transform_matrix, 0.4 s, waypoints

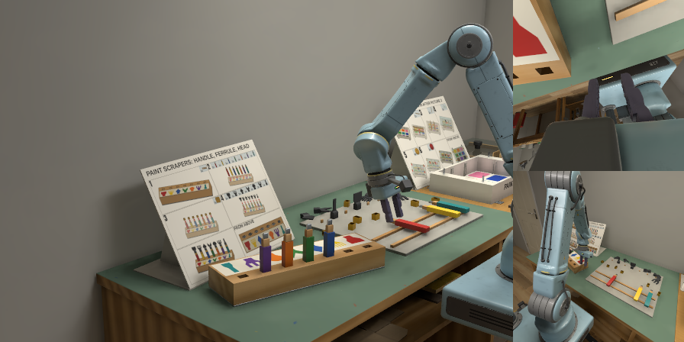R 374 139 965, -26 -9 -96, -8 -99 12, 30. Base. Camera -519 1579 1526, 66 -70 -26, -73 -69 0
matrix: 0.961 -0.080 -0.265 0.374 -0.108 -0.990 -0.092 0.139 -0.255 0.117 -0.960 0.965; gripper: 0.030
base: 0.000 0.000 0.000

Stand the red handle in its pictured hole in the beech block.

matrix: 0.756 -0.006 -0.654 0.444 -0.017 -1.000 -0.011 -0.006 -0.654 0.020 -0.756 0.933
